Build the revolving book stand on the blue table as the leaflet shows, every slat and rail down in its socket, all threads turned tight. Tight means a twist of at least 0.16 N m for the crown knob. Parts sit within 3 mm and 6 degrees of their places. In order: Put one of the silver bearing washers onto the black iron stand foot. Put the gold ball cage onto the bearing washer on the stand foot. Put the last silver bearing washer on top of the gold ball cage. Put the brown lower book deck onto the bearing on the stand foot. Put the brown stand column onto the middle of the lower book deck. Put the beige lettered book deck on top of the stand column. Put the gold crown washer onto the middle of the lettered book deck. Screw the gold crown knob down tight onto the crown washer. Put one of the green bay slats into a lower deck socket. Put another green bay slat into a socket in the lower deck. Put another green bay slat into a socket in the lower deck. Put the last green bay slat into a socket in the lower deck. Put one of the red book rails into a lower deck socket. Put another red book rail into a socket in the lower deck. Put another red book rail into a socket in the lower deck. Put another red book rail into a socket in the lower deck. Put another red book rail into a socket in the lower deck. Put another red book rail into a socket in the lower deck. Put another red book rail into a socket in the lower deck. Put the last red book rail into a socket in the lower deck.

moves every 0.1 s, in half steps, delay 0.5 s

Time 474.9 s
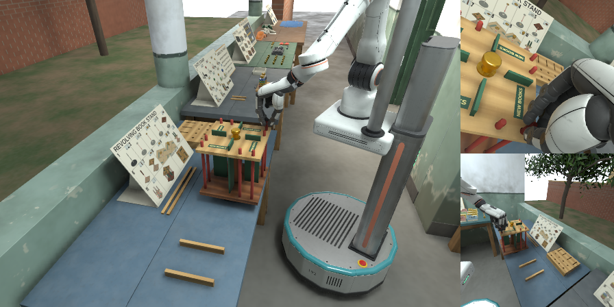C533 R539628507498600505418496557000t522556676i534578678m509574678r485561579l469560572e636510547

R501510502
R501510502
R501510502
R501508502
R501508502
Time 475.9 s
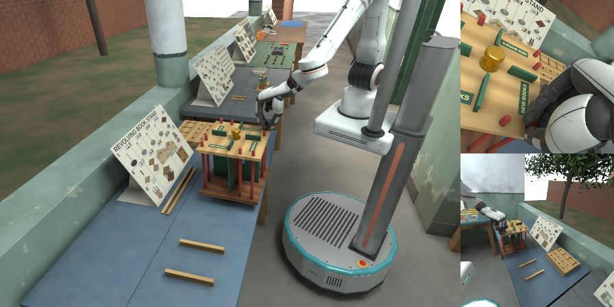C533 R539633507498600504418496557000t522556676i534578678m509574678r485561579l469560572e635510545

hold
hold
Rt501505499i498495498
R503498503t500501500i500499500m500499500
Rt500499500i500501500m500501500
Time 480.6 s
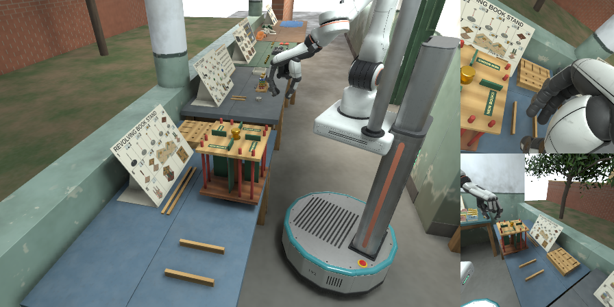C533 R551600511497600504418496557030t522541676i534593678m509592677r486557594l470556584e655509563

done
